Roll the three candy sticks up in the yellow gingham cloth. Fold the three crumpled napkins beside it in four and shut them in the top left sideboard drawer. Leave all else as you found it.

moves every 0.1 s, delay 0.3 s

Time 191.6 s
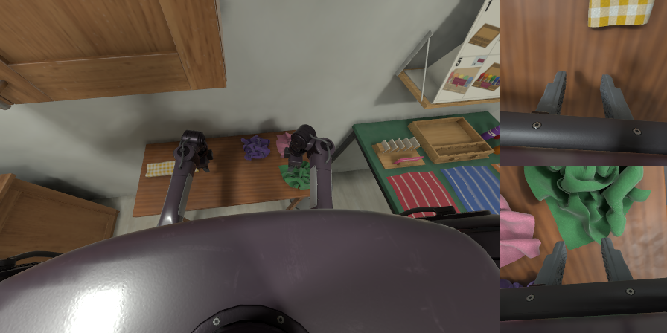C563 R546673340500600500485500401040e547622256 L449680342500600500489500599040e444621251 E494563

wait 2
R496499508501500500500 L511498504500497500500
R492499518502500500497 L522496508500494500497
R491499522502500500500 L526495510500493500500
R491499522503500501500 L526495510500493500500
R491499520503500501500 L526495510501493500500
R491498520503500500500 L526495509501493500500
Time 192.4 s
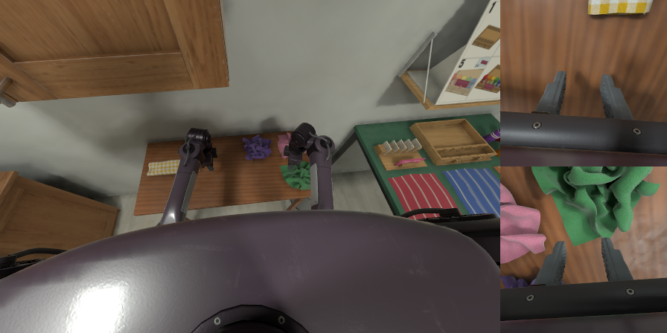C563 R545673344500600501485501401040e549622259 L454679344500600500485500599040e445620254 E494563

R490498520503500500500 L525495509500493500500
R491499519 L523495509500493500500
R494499512 L515497505
R499498503501500500497
hold
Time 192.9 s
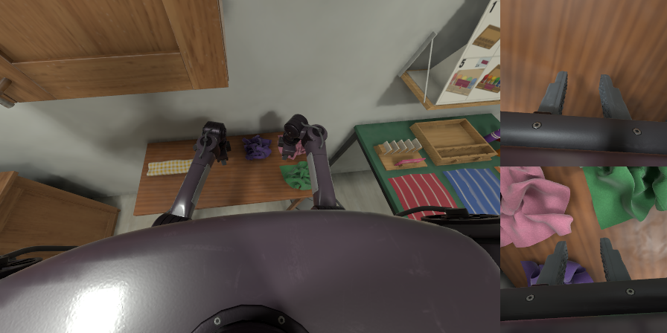C563 R539673357500600506485506401037e554619270 L469677350500600500470500595037e450617262 E494563

R499499498 L499498498500500499497e497498504
R496499505501500500500 L506498502500498499500e499496510
R493499515502500500497 L516497507500495500500
R494499514 L517497507500495500500
R498499506 L509498503
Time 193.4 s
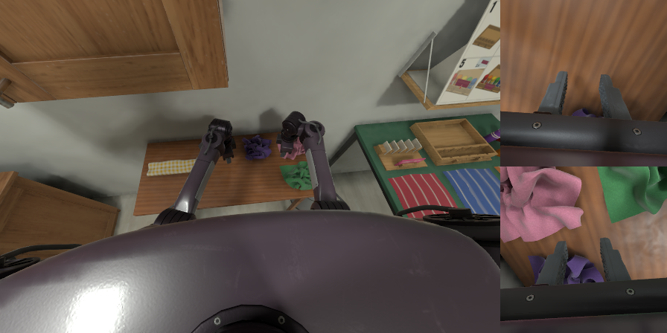C563 R538673359500600507485507401034e555618272 L472676351500600500468500595037e450616264 E494563

hold
R497498502501500500500 L504497500501499500500e500495508
R493498511502500500500 L514496505500496500500e504491515
R493499515 L517496507500495500500e506490517
R497500509 L510498504e503493512
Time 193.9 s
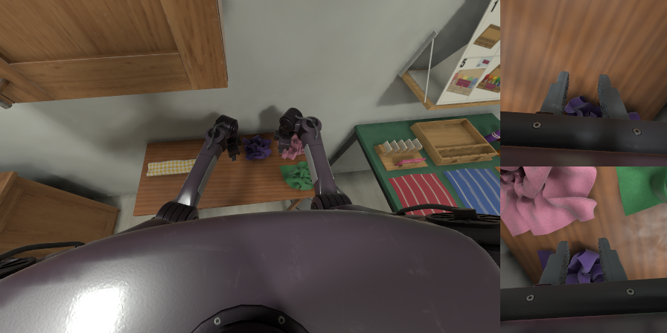C563 R536673363499600508485508402033e555616275 L478675353500600500463500593034e451614267 E494563

L502499500500499499500e499495508
L499499498e497495508
R498498499501500501497 L501498499500499500497e498494509
R494498508502500501500 L510497503500497500500e503490514
R492499516502500500500 L519496507500495500500e507487517
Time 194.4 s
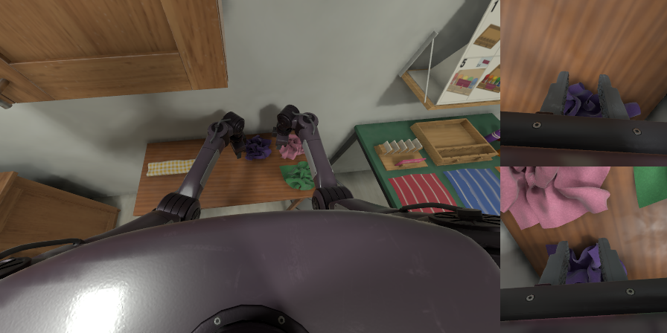C563 R534673368500600510485509402033e556615278 L483675356500600500458500591034e452611271 E494563

R495499512 L514498505e505489514
L505499501e500493509
R499498499 L501498499501499499500e498494508
R495498506501500500500 L508497501501497499500
R492498515502500500500 L517496506500495500500
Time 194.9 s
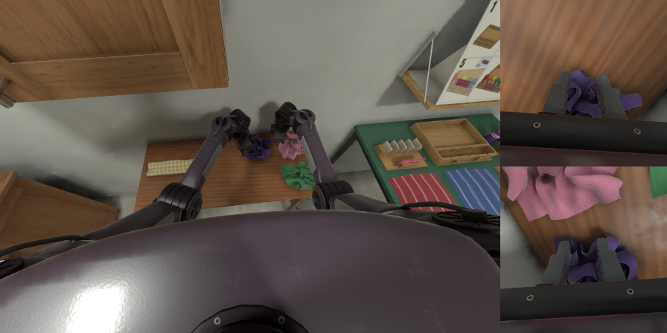C563 R532673373499599512485511402030e556613282 L489674358499600500453500588031e454607278 E494563

R495499513 L515496506500496500500
R499500504501500500500
hold
hold
L499499498
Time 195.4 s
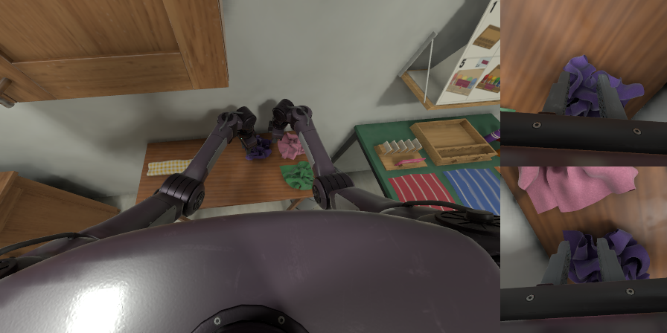C563 R530673378499599513485513402030e556610287 L494673360500600500448500585031e456603281 E494563

hold
R499499500
hold
hold
hold
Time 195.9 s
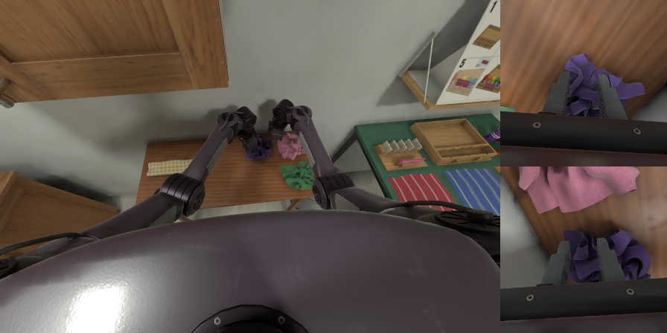C563 R530673378499599514485513402030e556610287 L495673361500600500448500585031e456603282 E494563

hold
hold
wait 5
R498497501499500500497 L489501491
R497496505497500500496 L478502484
R496495506497499500500 L473504481
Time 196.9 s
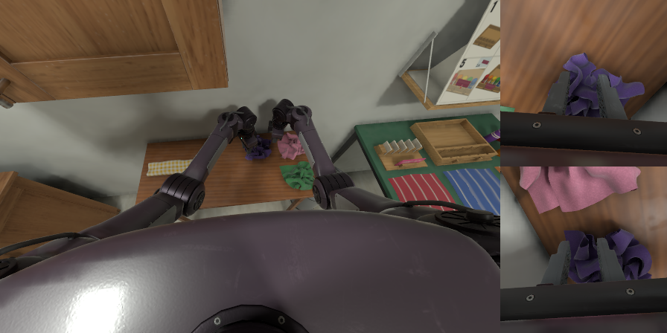C563 R530673378499599514485514402030e556610287 L495673361500600500448500585031e456603282 E494563

R497495506497499499500 L473504481
R498495505497500499500 L473504481499500500500
R498495505497500500497 L475503482
R498496505497499500500 L475503482
R497495506498499500500 L475504482
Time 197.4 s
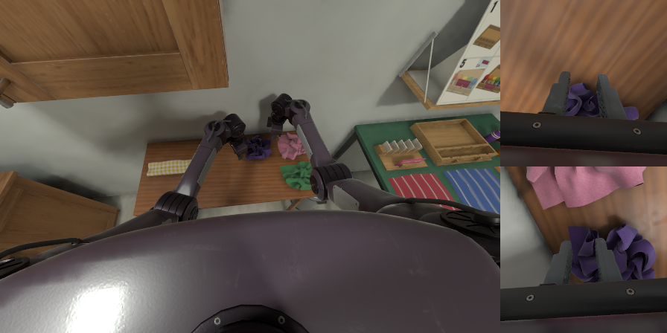C563 R529671382500600508485508401026e554605293 L482675352500600500448500585031e450613270 E494563

R497495506498500500500 L474504482
R498495505497500499497 L474503482
R498495505497499499500 L474503482
R498495505498499500500 L476504483
R498496502499500500500 L486502489
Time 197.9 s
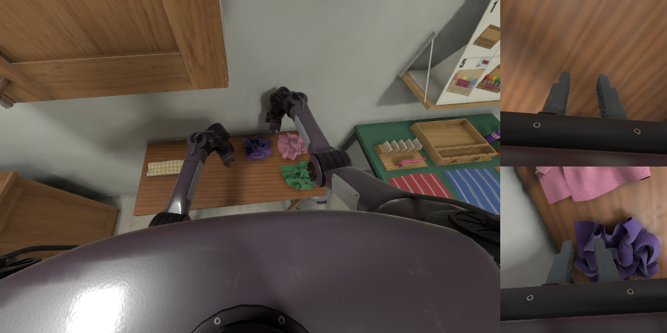C563 R528669385499600503486503401020e552600299 L469677343500600500448500585031e447617261 E494563

R499498499 L496500496
hold
hold
hold
hold
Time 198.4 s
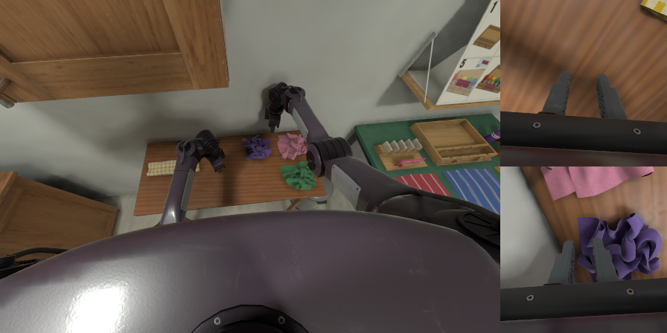C563 R527668387500600500487500401020e550594304 L461678338500600500448500586031e445620254 E494563

R500498497
R501498497
hold
hold
hold
R500499498
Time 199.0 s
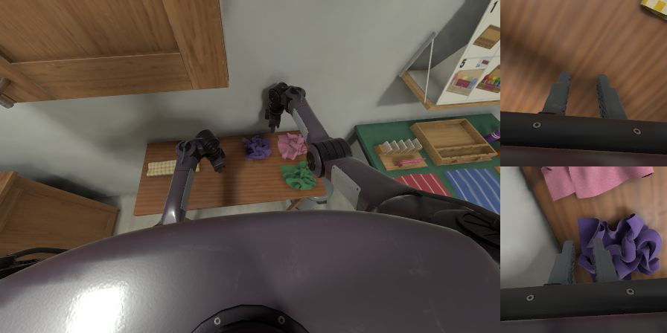C563 R527668387500600500487500401020e550594304 L461678338500600500448500585031e445620254 E494563

R500502497e499500503 Le503504503
R500504497e499503503
R500502498e498501503
Re498497504
hold
hold
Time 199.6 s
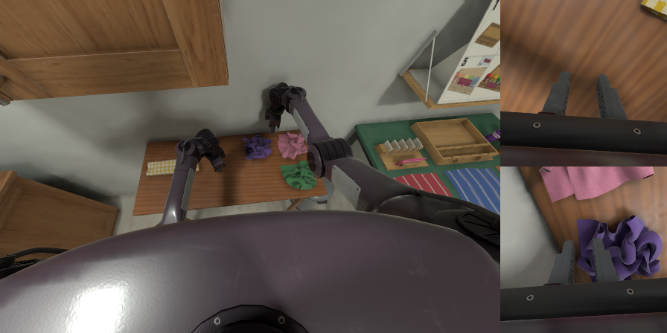C563 R527668387500600500487500401020e550594304 L461677338500600500448500585031e447620254 E494563

L499498499501501500500
R500499498 L498492500505504501500
L497486501509507502500
L497483501511508503500
L497482502511508503500
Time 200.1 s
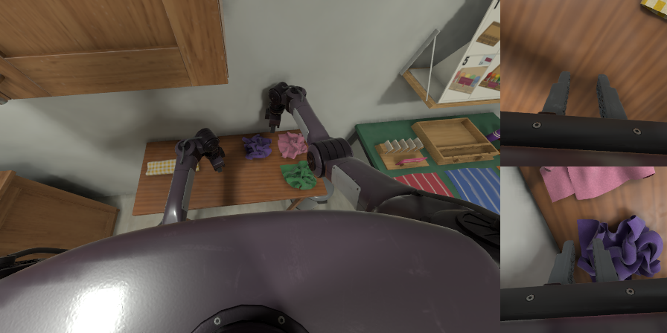C563 R527668387500600500487500401020e550594304 L461676338500600501449499586031e446620252 E494563

L497483502511508503500
L497483502511508502500
L496482502511509502500
L497483502510508502500
L499490500506505501500
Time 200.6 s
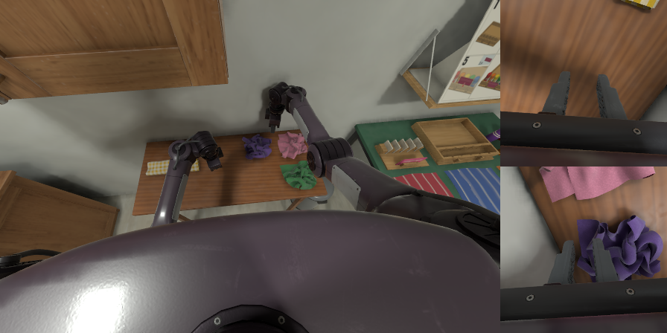C563 R527668387500600500487500401020e550594304 L460667339496598520462480590031e438621248 E494563

hold
hold
L500499500
hold
R500504498e498501503 L500504499e498504504
